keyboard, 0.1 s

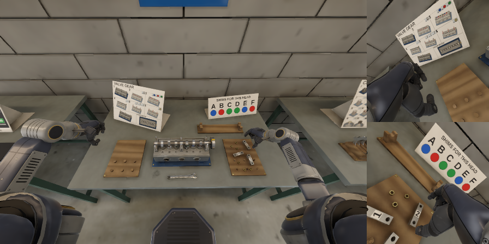R 425 668 424, 0 100 0, -24 0 97, 50, tips 15 4 125, 15 93 127, 6 44 74, -10 40 66, -21 39 60. L -402 500 336, 0 100 0, 1 0 -100, 20, tips 17 -22 106, 17 -72 108, 6 -43 74, -10 -40 66, -22 -39 60. Base. Head 0 49. Camera 743, 0 75 66, 100 0 0

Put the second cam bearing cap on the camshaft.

R> f2 x18 thumb 0 -6 0 index 0 5 0
